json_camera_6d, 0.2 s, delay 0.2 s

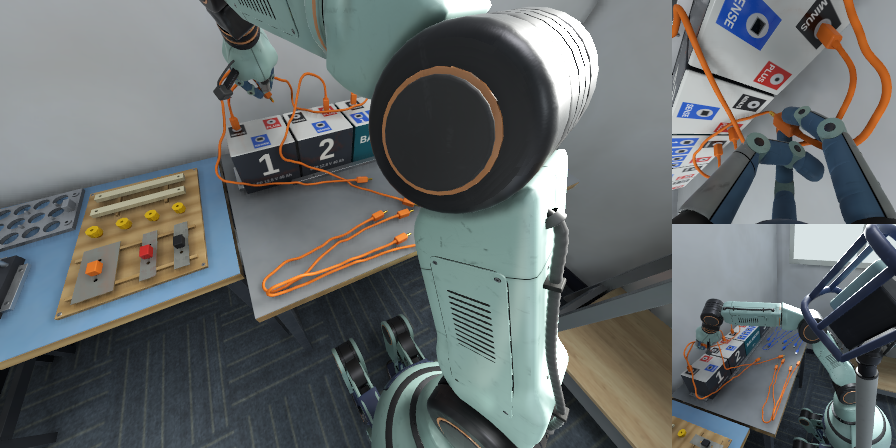R -163 -304 507, -8 1 100, -52 -85 -3, 21, tips 0 28 102, 12 -1 147, -13 8 149. Base. Camera 448, 0 -59 -81
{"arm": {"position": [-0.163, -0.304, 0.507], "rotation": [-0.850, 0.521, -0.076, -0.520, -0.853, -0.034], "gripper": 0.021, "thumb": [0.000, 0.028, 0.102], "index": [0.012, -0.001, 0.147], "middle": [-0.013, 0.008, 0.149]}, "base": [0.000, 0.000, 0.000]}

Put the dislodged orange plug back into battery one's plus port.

{"arm": {"position": [-0.172, -0.298, 0.530], "rotation": [-0.990, 0.137, -0.041, -0.137, -0.991, -0.015], "gripper": 0.006, "thumb": [0.000, 0.029, 0.102], "index": [-0.002, 0.002, 0.142], "middle": [0.003, 0.001, 0.141]}, "base": [0.000, 0.000, 0.000]}
